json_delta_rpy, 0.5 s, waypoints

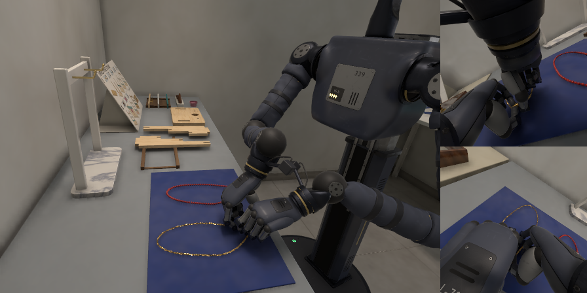R 504 98 814, -14 22 -97, 97 -15 -17, 0, tips 18 37 106, 20 54 108, 7 45 64, -10 43 57, -22 42 52. L 510 124 816, 34 -21 -91, -93 8 -37, 0, tips 20 -37 107, 19 -54 108, 7 -45 63, -10 -43 56, -22 -42 51. Base. Camera 803 482 1249, -44 -79 -42, -89 46 8

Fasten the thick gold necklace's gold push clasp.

{"right": {"position": {"x": 0.3, "y": 6.1, "z": -0.3}, "rotation": {"roll": 0.0, "pitch": 0.0, "yaw": 0.1}, "thumb": {"thumb_x": 2.3, "thumb_y": 19.5, "thumb_z": -12.9}, "index": {"index_x": 3.4, "index_y": -19.0, "index_z": -14.9}, "middle": {"middle_x": 0.0, "middle_y": 0.0, "middle_z": -0.1}, "ring": {"ring_x": -0.1, "ring_y": 0.1, "ring_z": 0.2}, "little": {"little_x": 1.1, "little_y": -0.1, "little_z": -0.8}}, "left": {"position": {"x": -0.7, "y": -6.0, "z": 0.6}, "thumb": {"thumb_x": 2.6, "thumb_y": -20.1, "thumb_z": -12.5}, "index": {"index_x": 5.2, "index_y": 19.9, "index_z": -15.9}, "middle": {"middle_x": 0.0, "middle_y": -0.4, "middle_z": -1.0}, "ring": {"ring_x": -0.1, "ring_y": -0.5, "ring_z": -1.0}, "little": {"little_x": 0.7, "little_y": -0.4, "little_z": -0.5}}, "base": {"forward": 0.1, "left": 0.0, "turn_left": 0.0}}
